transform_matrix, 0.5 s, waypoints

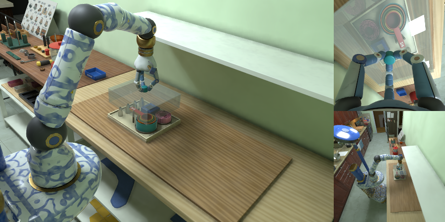R 525 72 1042, 0 1 -100, -56 83 1, 21, tips 0 -18 145, 16 9 146, -17 9 145. Base. Camera -216 -694 1585, 65 55 -52, 68 -73 6
matrix: -0.826 -0.564 -0.002 0.525 -0.564 0.826 0.006 0.072 -0.002 0.005 -1.000 1.042; gripper: 0.021; thumb: 0.000 -0.018 0.145; index: 0.016 0.009 0.146; middle: -0.017 0.009 0.145
base: 0.000 0.000 0.000

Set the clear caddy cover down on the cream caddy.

matrix: -0.826 -0.564 0.003 0.526 -0.564 0.826 0.004 0.072 -0.005 0.002 -1.000 1.023; gripper: 0.006; thumb: 0.000 -0.001 0.136; index: -0.008 -0.005 0.129; middle: 0.006 -0.004 0.130
